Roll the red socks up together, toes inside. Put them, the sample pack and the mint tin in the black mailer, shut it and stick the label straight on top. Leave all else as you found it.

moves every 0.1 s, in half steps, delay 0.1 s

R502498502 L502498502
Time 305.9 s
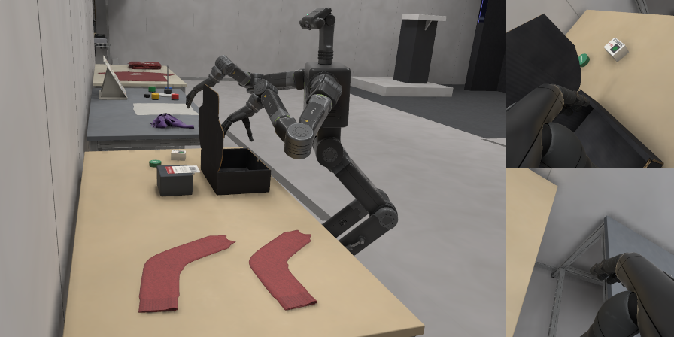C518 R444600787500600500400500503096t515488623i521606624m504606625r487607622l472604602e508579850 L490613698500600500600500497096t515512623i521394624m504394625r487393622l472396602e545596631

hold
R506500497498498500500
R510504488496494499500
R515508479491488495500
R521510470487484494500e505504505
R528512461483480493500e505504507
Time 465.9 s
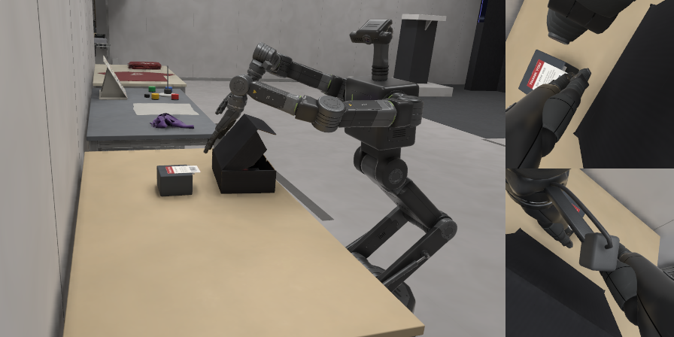C518 R498583678520598505405521478029t555604574i527643597m504653602r482645598l460623585e531545757 L491608644539592491589460480030t556396574i527357597m504346602r483355597l460377585e567570627

hold
hold
hold
Rt501500500i500500501
Rt511492505i499496506m500498503
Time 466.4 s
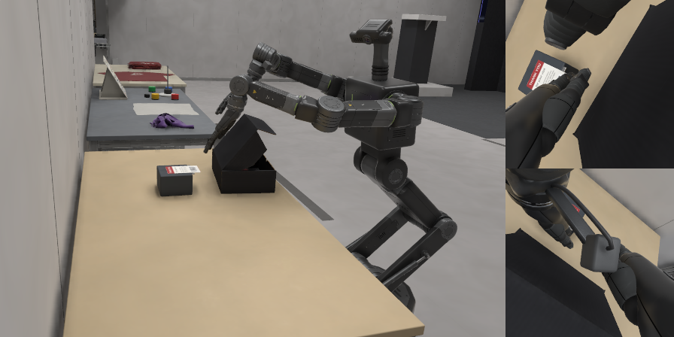C518 R498583678520598505405521478029t556604574i527643597m504653602r482645598l460623585e531545757 L491608645539592491589460480030t556396574i527357597m504346602r483355597l460377585e567570627

Rt522469519i498489512m500489510r501494506l500499502
Rt514440537i496474521m500475518r503486513l503497504
Rt482418544i496473519m500462518r504473519l507491510
Rt444416531i497481512m500467512r504476515l510484514
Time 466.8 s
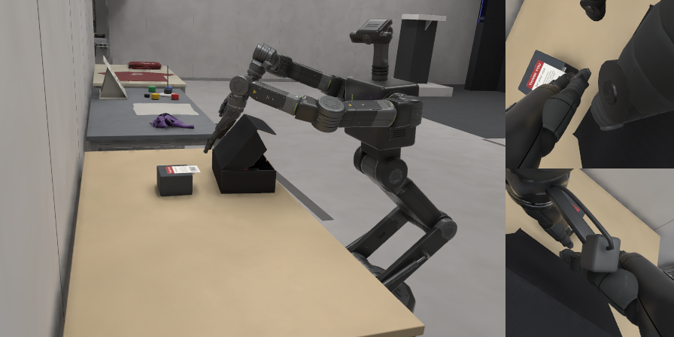C518 R498583678520598505405521478062t573547611i523620617m504627620r485630611l464619590e531545757 L491608645539592491589460480030t556396574i527357597m504346602r483355597l460377585e567570627

Rt445442513i498487506m500479505r502482509l507488510
Rt469471500i499491504r501487505
Rt488488497l501498502
Rt494495498i500498501
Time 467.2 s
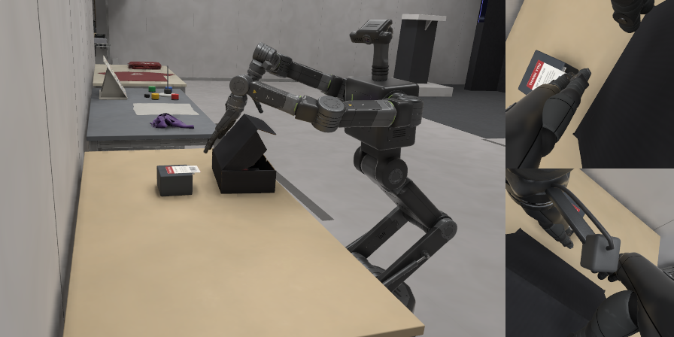C518 R498583678520598505405521478096t521491624i521607624m504607625r487609621l470607600e531545757 L491608645539592491589460480030t556396574i527357597m504346602r483355597l460377585e567570627

R504498499t495503500i500493501m500497500r500496500l502495503
R509506494t497510501i500488501m500491500r500491500l502491505
R516516487500502500500t499509501i500493501m500488500r500488500l501490505
R525530478t500507500i500495500m500489500r500495500
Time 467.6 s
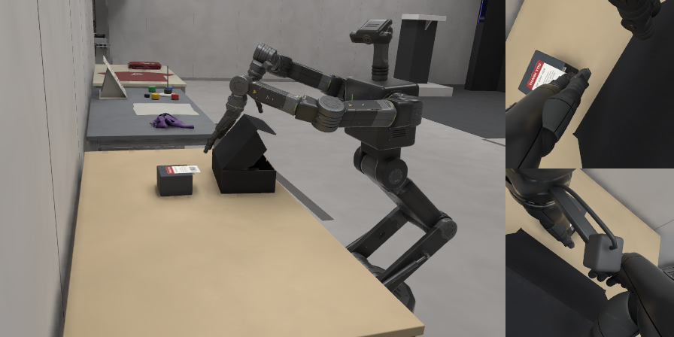C518 R500584677521598505405521479085t515497624i521596625m504598625r487598622l472599605e531545757 L491608645539592491589460480030t556396574i527357597m504346602r483355597l460377585e567570627

R532538472498504502500t500504500i500497500m500495500r500495500l500495502 L504498501
R541540477t500504500i500498500m499500500r500497500 L509504503
R545538489499502506500t500510501i500495500m500498500 L515512506500502498500
R545536501498502512500t500501500i500499500m500499500l501498501 L521522507
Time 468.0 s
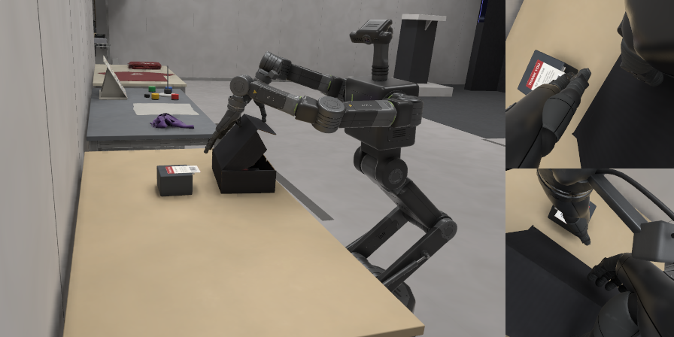C518 R506592673519598504404519480075t515503625i521593626m504594625r487593622l472594607e530548755 L492609645540591491589459480030t556396574i527357597m504346602r483355597l460377585e568572626

R542536507497500519500t500498500 L523530506500504500500
R538536508496500523500e498500514 L525540504500502500500
R534538507494500525500l500501500 L523544506
R527532506495500521500 L521542505
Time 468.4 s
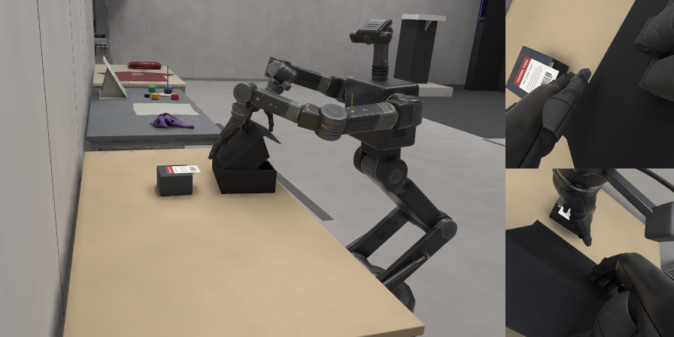C518 R512598673506600501402507480076t515502625i521593625m504593625r487593622l473593608e530549757 L495615646540591490589459479030t556396574i527357597m504346602r483355597l460377585e570576622

R519524505496500515500m500499500 L517534503e512520484
R509516503497500509500 L512524502
R498512500 L511516502
R488514498
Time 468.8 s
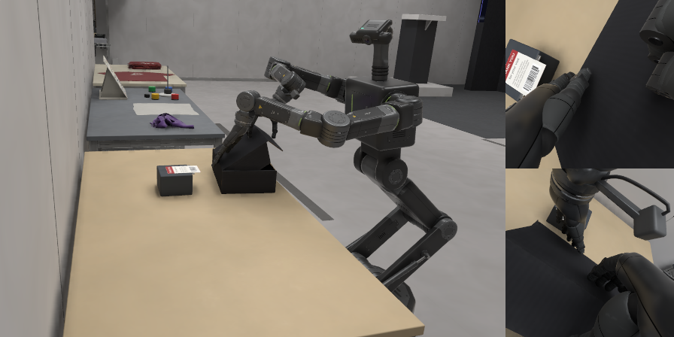C518 R514603674496600499402496481076t515502625i521593625m504593625r487593622l473594607e530550758 L498621646539591490589459479030t556396574i526355596m504346602r483355597l460377585e572581619

R479516495500500500500 Li501501501
R475520496m500498501
R473520496500500502500i501499500 Li501502503
R477522496501500504500t500502500 Li501504504
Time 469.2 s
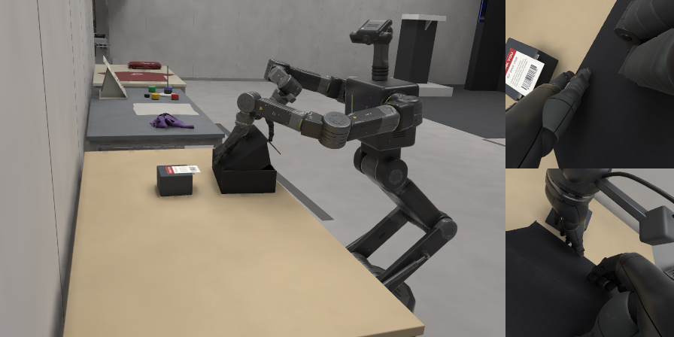C518 R510606673495600499402495480079t515499624i521592625m504593625r487593622l473594607e529552758 L498622646539591491589460479031t556396574i526354594m504346602r483355597l460377585e572582618

R481522497499500506500t500503500 Li501504505
R490526500498500511500t500505500 L502500502i501505505
R500528502496500515500m500499500 Li502505505
R509530503495500519500t500506501i499500500 Li502505505
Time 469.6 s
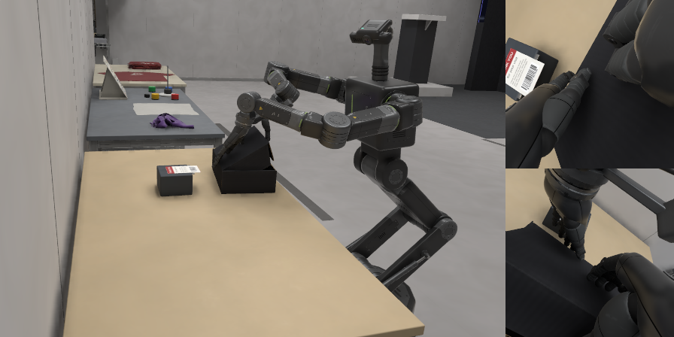C518 R507610672490599498402490480079t515499624i522592625m504592626r487593622l473594607e529554757 L498622646539592491589460479031t556396574i526355595m504346602r483355597l460377585e572582618

R511530502495500521500t500506501e499508494
R511528502497500519500e500510488
R509526503499502516500t500506501
R509522505499502504500t500506501m500499500 Li502505506
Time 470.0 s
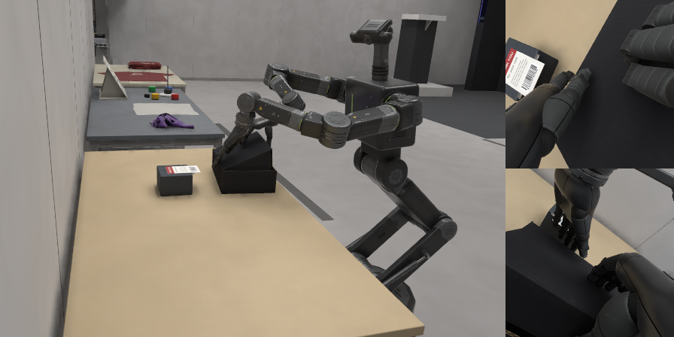C518 R508615673477597495405477481077t515500624i521592625m504592625r487593622l473594607e529556756 L498622647539592491589460479031t556396574i526355595m504346602r483355597l460377585e572582618

R509518505501500492500
R509512503503500481500
R507510503505500479500 Li502506507
Rt500503500m500498500r500498500l500499501
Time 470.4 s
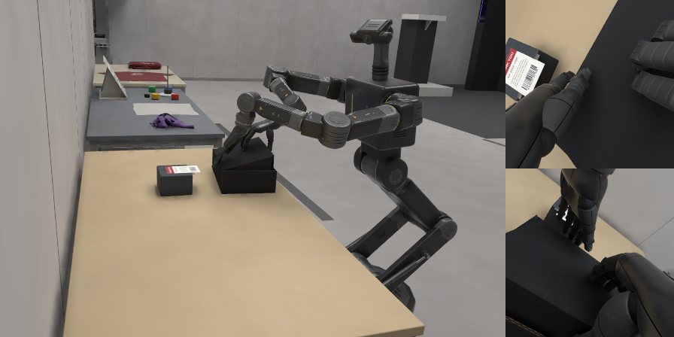C518 R510618673481598496404481481077t515502625i521593625m504595625r487593622l473594607e528558756 L498622647539592491589460479030t556396574i526356595m504346602r483355597l460377585e572582618

Rt500505500i500496500r500494500l500496502
R502502502501500496500t500508500i500495500m500496500
Li502506506
Rt500507501l500499500
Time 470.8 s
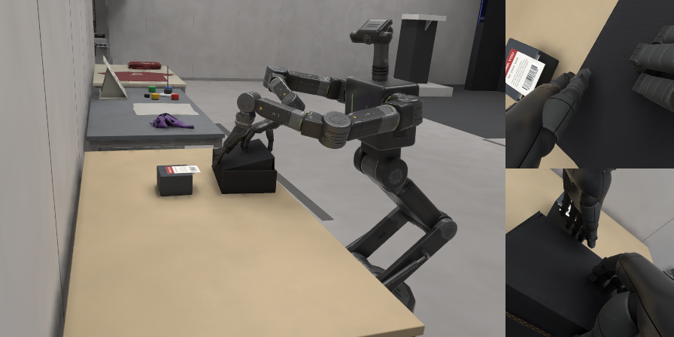C518 R511618673485599497403485480077t515502624i521592625m504595625r487588622l473589609e528558756 L498622647539592491589460479030t556396574i527356596m504346602r483355597l460377585e572582618

Rt500505501i500497501r500499500
Rt500503501i500498501
R502498502500500500500m500497501
Li502505506
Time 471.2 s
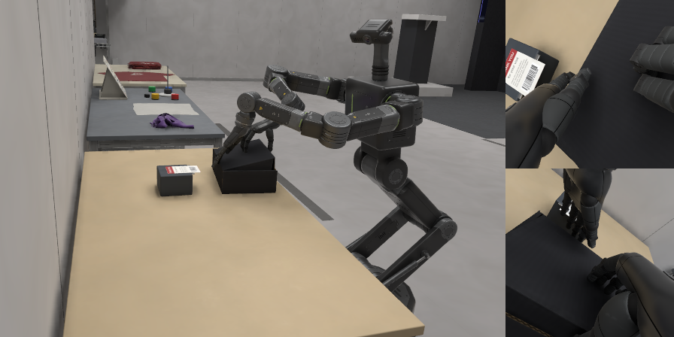C518 R511618673485599497403485480078t515501625i521591626m504595625r487587622l474586610e528558756 L498622647539592491589460479030t556396574i527357597m504346602r483355597l460377585e572582618

Rt501504500
hold
R502498502500500500500 Li502505505
Li502504504
hold
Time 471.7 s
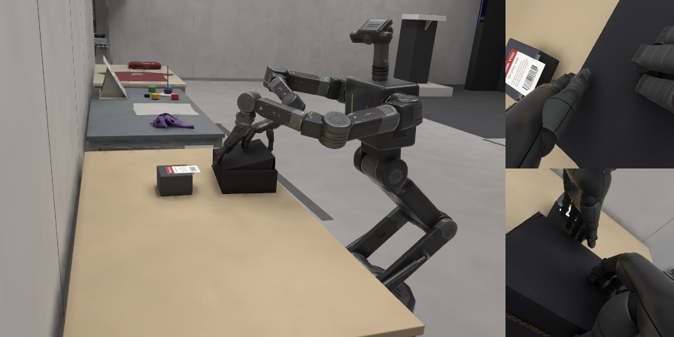C518 R511618673485599497403484480077t515501625i521591626m504594625r487587622l474585610e528558756 L498622647539592491589460479030t556396574i527357598m504346602r483355597l460377585e572582618

R500498500
hold
R500500500t500502500i501500500m500499500r500502500l499505499 L502494502
R500504502499500496500t500496500i500505500m500505500r500508501l499507498 L496480501
R500506502t500490499i500513499m500510500r500517500l499512495 L491466493500504500500i502503503
R503508504t501490499i500513498m500512500r500514500l499515493 L489452484502508502500
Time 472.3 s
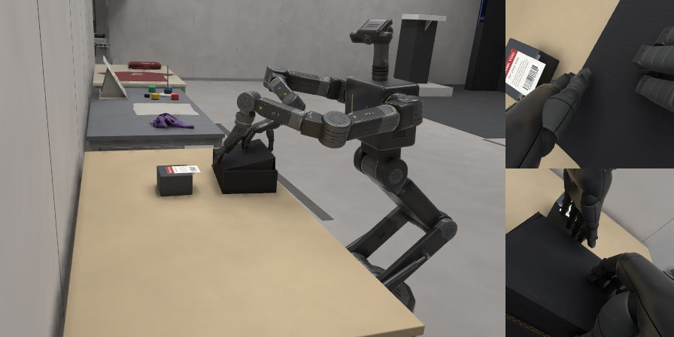C518 R511618673485599497403485480079t515499624i521592626m504594625r487590622l473589609e528558756 L498621646539591491589459479029t556396574i527358599m504346602r483355597l460377585e572581619

R504506501t500492499i500509498m500509500r500509499l499512494 L498458462505518507500i499498498
R506504501502500500500m500506499r500505499 L515472441510528511500i498497496
R508504501i500501500l499506497 L528490424512536514500i498497497
R510506500r500502500 L533496418515540516500i499498498
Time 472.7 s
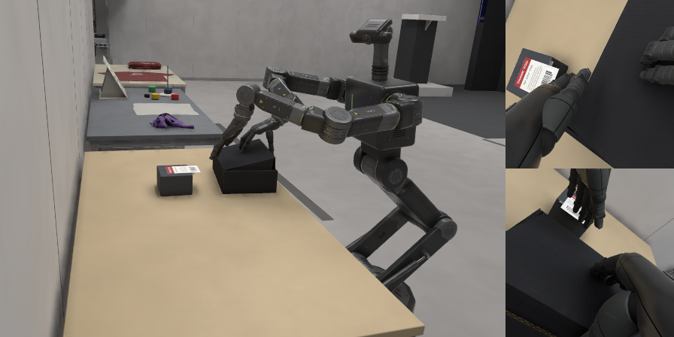C518 R511620673486599497403486480096t515488623i521607624m504608625r487606621l472601604e528559756 L497614638534594490587465465029t556396574i527358598m504346602r483355597l460377585e576579612

R511506502m501500501 L535496417515542518500
R513508504m501498501 L535498419515542518500
R513510504500500498500i500497501m501496501 L535498419515542518500
R513512504i500496501m501495501 L533498418515542516500
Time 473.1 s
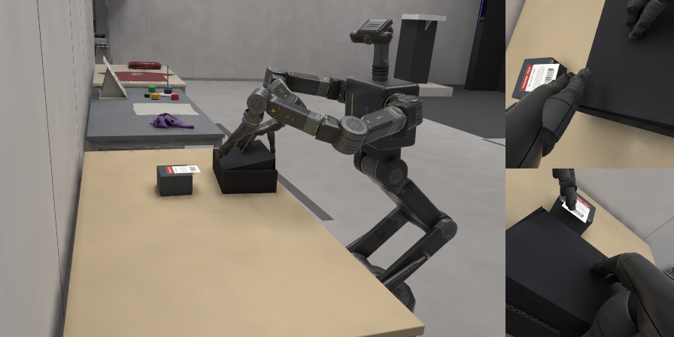C518 R512621673485599497403485481096t515488623i521608623m504612624r487607621l472604602e528560756 L502614624521597491579478443030t556396574i527356597m504346602r483355597l461377585e583582604

R511512502i500496501m500494501 L533500418515542516500
R511514504i500497501 L533498418515542516500
R511516504m500493501 L535500417515540516500
R509514505m500493502 L533498418515540516500
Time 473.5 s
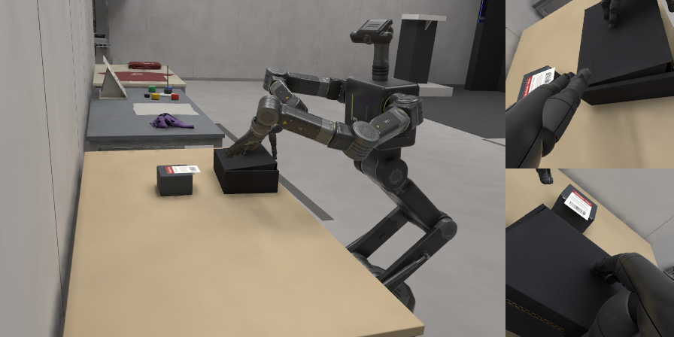C518 R514623674486599497403485481096t515488623i521606624m504610624r487607622l472605602e528561756 L508614608509600497561492421030t556396574i527356597m504346602r483355597l461377585e589584598

R507512503 L529498428512538514500
R507508503m500493502 L523498443510530513500
Ri500501500 L517498467505520507500
Rm500493501
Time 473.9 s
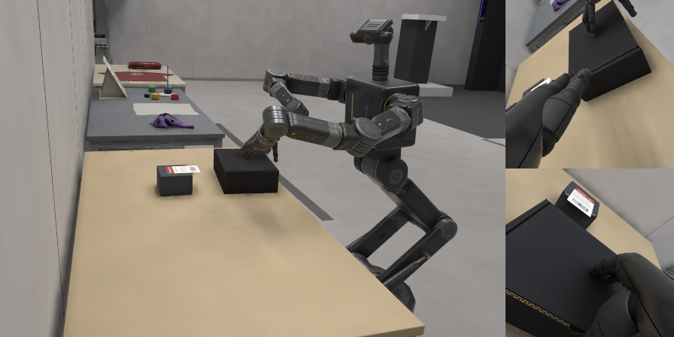C518 R515625674486599497403485481096t515488623i521604625m504608625r487607622l472605602e528562755 L513614594499600506540506409030t556396574i527356597m504346602r483355597l461377585e589581598

Ri500501500 L504496499
Rm500493501 L502498502498500500500
Rm500493501
hold
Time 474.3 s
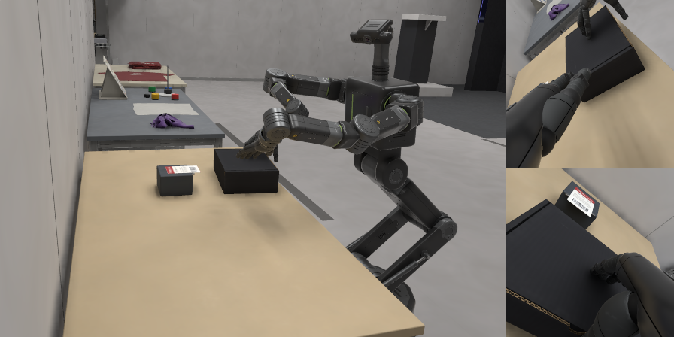C518 R515625674485599497403485480096t515488623i521605624m504607625r487607622l472605602e528562755 L514614592498600507536507407030t556396574i527356597m504346602r483355597l461377585e588579598

Rt500507502i500497501r500497500l500498501 L501496504
Rt500512501i500492501m500490500r500491500l501494503 L506488509
Rt500515501i500488501m500487500r500488500l501492504 L511476516
Rt500511500i500488500m500487500r500488500 L518460525e527502477
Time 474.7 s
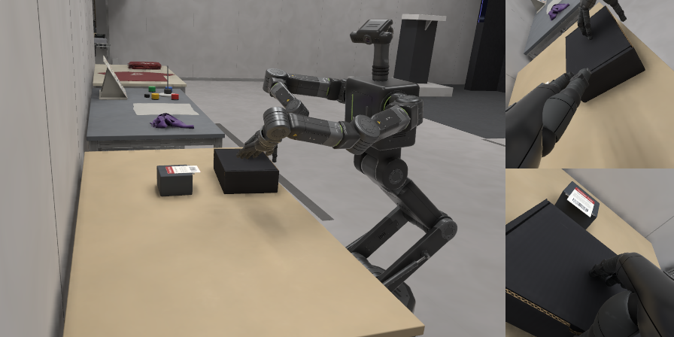C518 R515625674485599497403485480089t515497625i521599626m504603625r487600622l472600604e528562755 L514613593498600506537507407030t556396574i527356597m504346602r483355597l461377585e588579598

Rt500510500i500489500m500487501r500488500l500495502 L524446533
Rt500511500i500489500m500487501r500488500l500494503 L529434540500498500500
Rt500511500i500488500m500487501r500488500l500491503 L531430543
Rt500505500i500489500m500488500r500488500l500487502 L530432544
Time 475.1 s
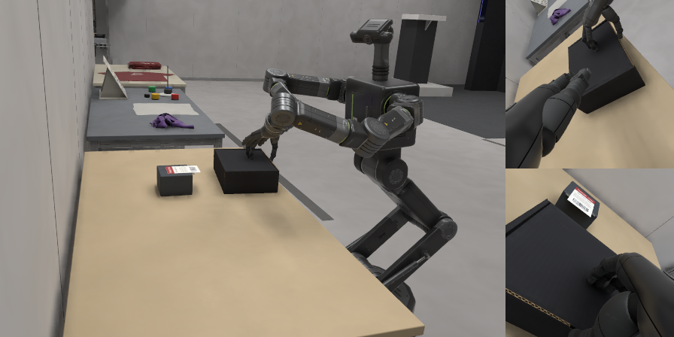C518 R515625674486599497403485480063t515510625i521586626m504591625r487585622l472593608e528562755 L519603598497600506537506407030t556396574i527356597m504346602r483355597l461377585e594580593

Rt500497500i500489500m500488500r500494500l500486501 L527432542
Ri500495500m500488500r500495500l500489500 L524442535
Ri500495500m500489500r500496500l500497500 L519454527
Rt500498500i500494500m500494500l500498500 L513472518
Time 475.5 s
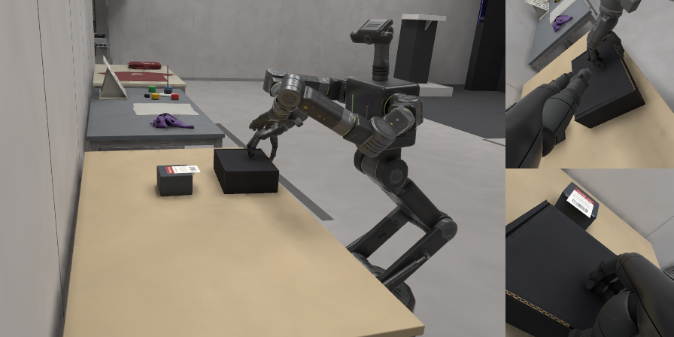C518 R515624674485599497403485481056t515508625i521577626m504581626r487574622l473576610e528562755 L524591606497600506537506407030t556396574i527356597m504346602r483355597l461377585e598579590

L508484511
Rm500494499
Rm500494499
Ri500497500m500497500 L500498502500498500500
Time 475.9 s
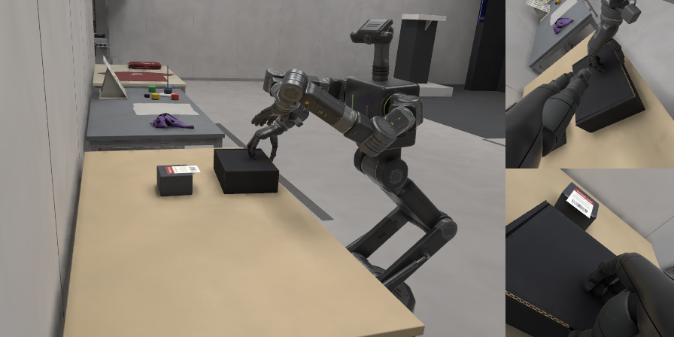C518 R515624674485599497403485481054t515507625i521575626m504576625r487573622l472575610e528562755 L525589607498600506537507407030t556396574i527356597m504346602r483355597l461377585e598578590

Rt501512499i500491498m500499499
R503506504t502524497i500485497m500496499
Rt502531494i499480495m500493498r500497500l500496500
Rt502522497i500486497m500495499r500495500l500494500
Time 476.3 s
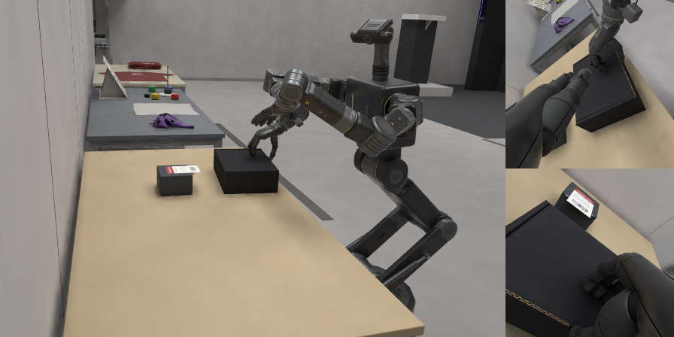C518 R516624674486599497403485480042t515515624i521570625m504572624r487572622l472575610e528562756 L525589607498600506538507408030t556396574i527356597m504346602r483355597l461377585e598578590

Rt501514498i500490499m500494500r500492500l500491500
Rt500499501i500498502m500495501r500490500l500490500
Rt500499500i500508502m500501501r500505500l500506500
hold
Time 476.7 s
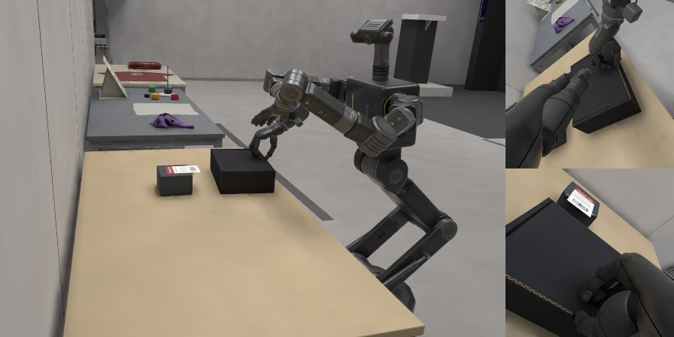C518 R515624674486599497403486481017t516530623i521557623m504566624r487563622l472565610e528562756 L525589607498600506538507408030t556396574i527356597m504346602r483355597l461377585e598578590

Rt499499500i500511501m500504500
Rt499496501i500506502m500501501r500501500l500500499
R498502502t499495502i500495502m500495501r500484500l500484500
R498494502t500495501i500497502m500498501r500487500l500486500
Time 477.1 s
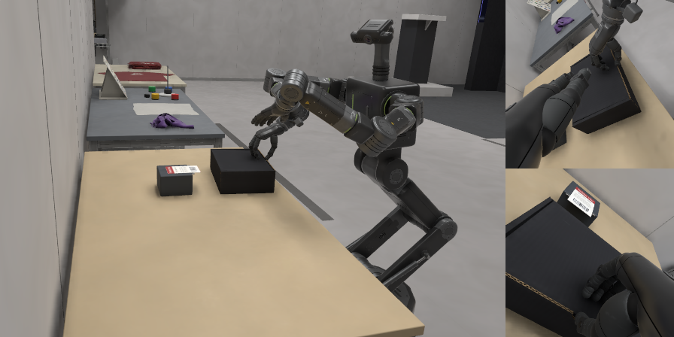C518 R516624674486599497403486480022t515528623i520562623m504567624r487571622l472573609e528562756 L525589607498600506538507408030t556396574i527356597m504346602r483355597l461377585e598578590

R498480502t500495501i501511501m500505501r500504499l501504500
R498456502500500500500i501515500m500508500r500512499l500512500e503468506
R498442500m500506500r500511500e505464503
R500458502i500503500m500502500l500504499
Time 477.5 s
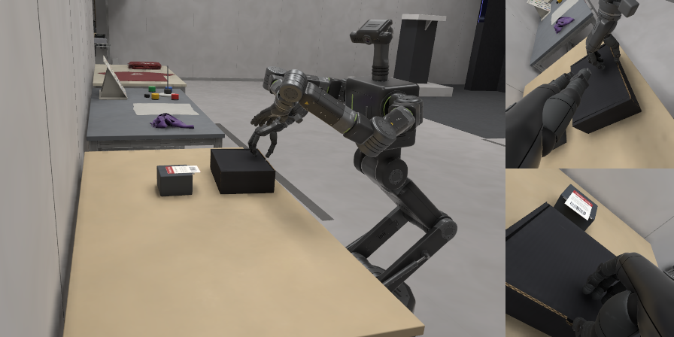C518 R515619674486599497403486481034t515522624i521572625m504571625r487570621l472572610e528560756 L524589607498600506538507408030t556396574i527356597m504346602r483355597l461377585e598578590

Rt500499500
hold
hold
R492494499498500502500
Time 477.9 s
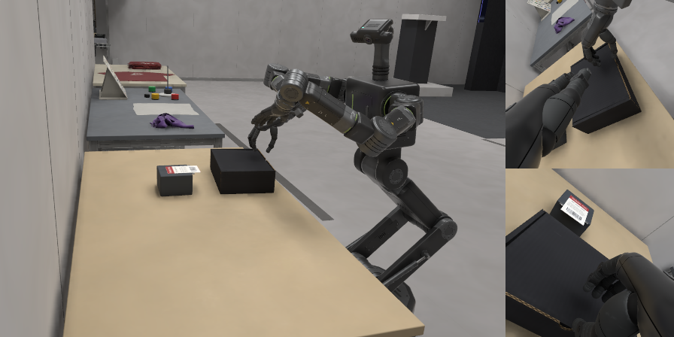C518 R515616674486599497403486481036t515521624i521573625m504572625r487573622l472574609e528557756 L525589607498600506538507408030t556396574i527356597m504346602r483355597l461377585e598578590

R481490495499500504500 L503496504
R457480487498498511500
R434472479496496515500
R414466472495496519500e502492489
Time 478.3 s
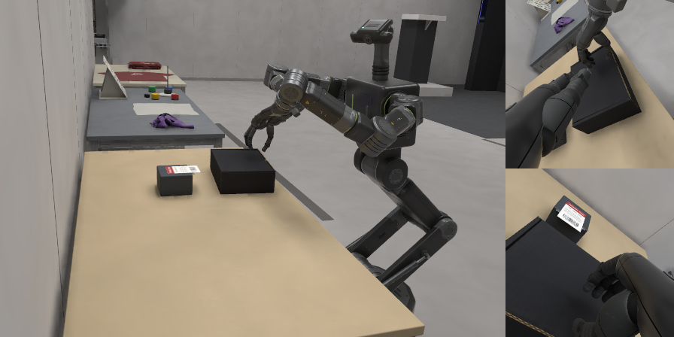C518 R507613671481598496404480480036t515521624i521573625m504572625r487573622l472575609e528557756 L525589607498600506538507408030t556396574i527356597m504346602r483355597l461377585e598578590

R403464467493496521500e503492483
R400464462492496526500e504498473
R404470457493496530500e503510469
R409484450491494532500e503522457
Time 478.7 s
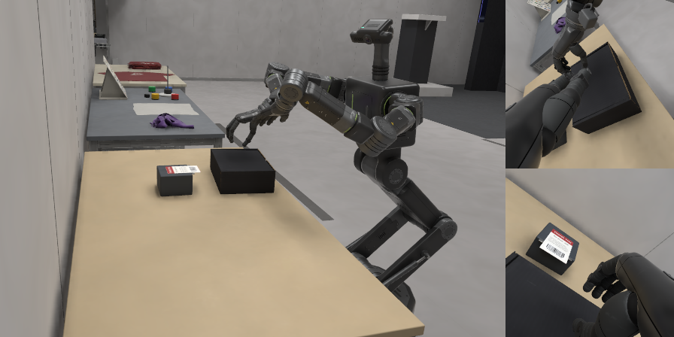C518 R490607664468595492408467478036t515521624i521573625m504572625r487573622l472575609e529555754 L525589607498600506538507408030t556396574i527356597m504346602r483355597l461377585e598578590

R416500443491494532500e505532446
R423522438491494530500e509542434
R432544434492496528500
R439558435492496526500
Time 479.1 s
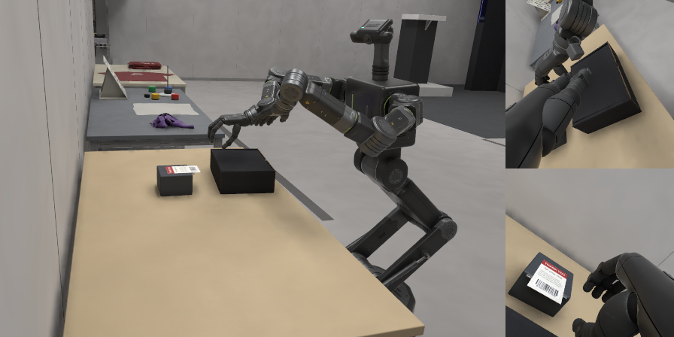C518 R473608653451586486417449477036t515521624i521573625m504572625r487573622l472575609e530560744 L525589607498600506538507408030t556396574i527356597m504346602r483355597l461377585e598578590

R445562438492496524500e526592425
R457552450493496519500e528590439
R472538466496496513500e525576453
R485520482497498509500e519548470
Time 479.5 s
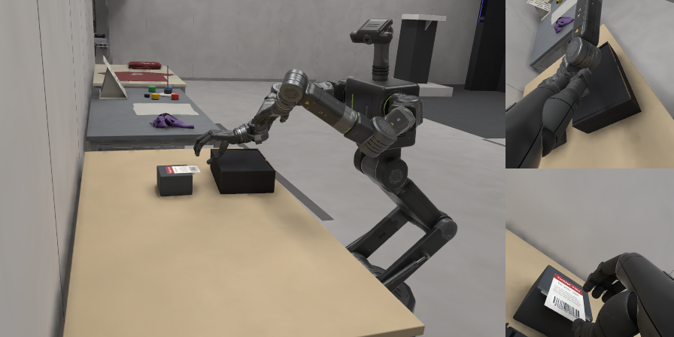C518 R462619641440578482425437477036t515521624i521573625m504572625r487573622l472575609e535578729 L525589607498600506538507408030t556396574i527356597m504346602r483355597l461377585e598578590

hold
R500502500
hold
hold
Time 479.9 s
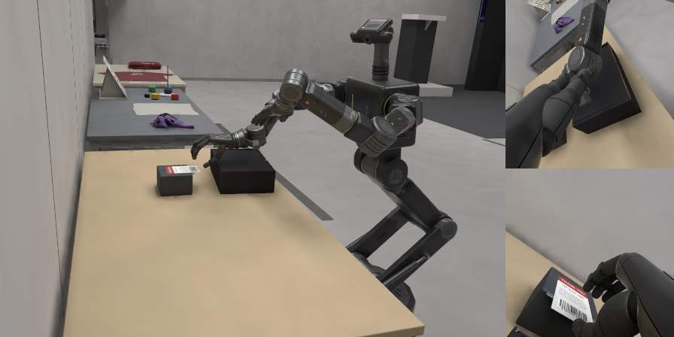C518 R461620640439577481427436477036t515521624i521573625m504572625r487573622l472575609e536581727 L525589607498600506538507408030t556396574i527356597m504346602r483355597l461377585e598578590

R500502502
R498508502
R496516501e511526490
R494522499e514532486
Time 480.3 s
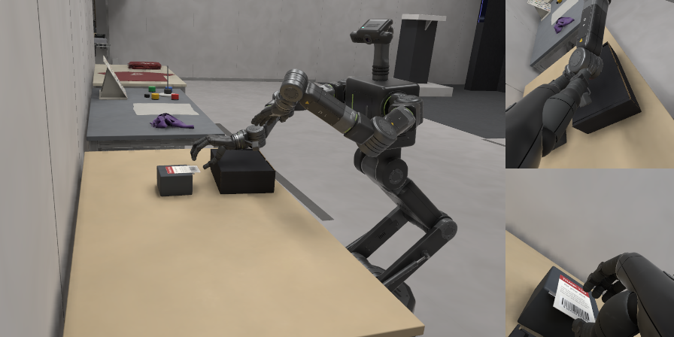C518 R460622640439577481427436477036t515521624i521573625m504572625r487573622l472575609e537581727 L525589607498600506538507408030t556396574i527356597m504346602r483355597l461377585e598578590

R490520500e515530481
R486516500e517524479
R490510500e515518481
R494506499e514516484
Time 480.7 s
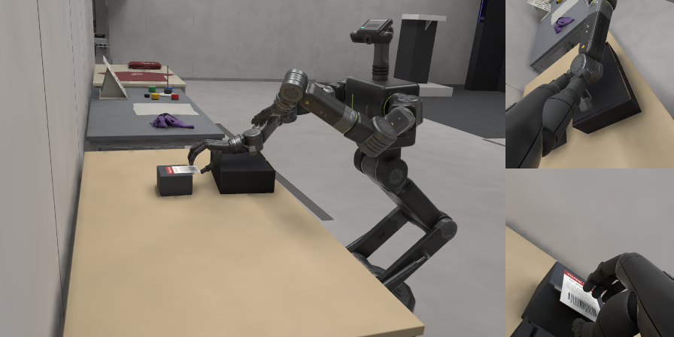C518 R458626639439577481427436477036t515521624i521573625m504572625r487573622l472575609e539586725 L525589607498600506538507408030t556396574i527356597m504346602r483355597l461377585e598578590

hold
hold
hold
R501498504
hold
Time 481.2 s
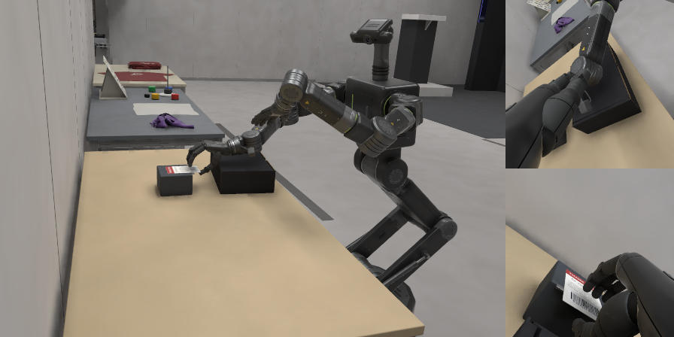C518 R457627639439577481427436477036t515521624i521573625m504572625r487573622l472575609e540588723 L525589607498600506538507408030t556396574i527356597m504346602r483355597l461377585e598578590

Rt500505500i500496500m500495500r500495500l501494500
hold
Ri500496500m500495500r500495500l500495500
Rt500504500i500496500m500495500r500495500l500495500
